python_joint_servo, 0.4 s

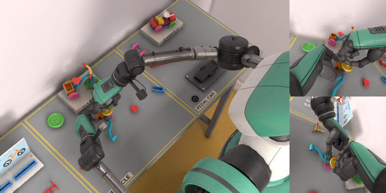R joints 70 13 -69 79 67 -61 -9, 524 111 69, -1 0 -100, 39 92 -1, 0, tips 18 37 107, 19 51 108, 6 43 74, -10 40 66, -22 39 60. L joints 9 12 3 106 54 -60 23, 531 135 49, 10 -81 -58, -99 -13 1, 14, tips 15 -26 124, 15 -64 126, 7 -45 62, -10 -43 55, -22 -42 51. Torso joints 242. Base. Camera 35 566 1277, 30 -41 -86, -74 -67 6
right.servo_j([1.223, 0.224, -1.210, 1.380, 1.163, -1.070, -0.153])
right.gripper.move(0.000)
right.move_thumb(0.018, 0.037, 0.107)
right.move_index(0.019, 0.051, 0.108)
right.move_middle(0.006, 0.043, 0.074)
right.move_ring(-0.010, 0.040, 0.066)
right.move_little(-0.022, 0.039, 0.060)
left.servo_j([0.160, 0.216, 0.050, 1.849, 0.936, -1.040, 0.395])
left.gripper.move(0.014)
left.move_thumb(0.015, -0.026, 0.124)
left.move_index(0.015, -0.064, 0.126)
left.move_middle(0.007, -0.045, 0.062)
left.move_ring(-0.010, -0.043, 0.055)
left.move_little(-0.022, -0.042, 0.051)
torso.move(0.242)
base.move(0.000, 0.000, 0.000)

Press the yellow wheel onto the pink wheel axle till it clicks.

right.servo_j([1.193, 0.224, -1.222, 1.357, 1.145, -1.031, -0.178])
right.move_thumb(0.018, 0.043, 0.104)
right.move_index(0.021, 0.047, 0.105)
right.move_middle(0.006, 0.043, 0.072)
right.move_ring(-0.010, 0.040, 0.064)
right.move_little(-0.021, 0.039, 0.058)
left.servo_j([0.162, 0.216, 0.050, 1.845, 0.937, -1.040, 0.394])
left.gripper.move(0.000)
left.move_thumb(0.016, -0.037, 0.121)
left.move_index(0.017, -0.051, 0.122)
left.move_ring(-0.011, -0.044, 0.055)
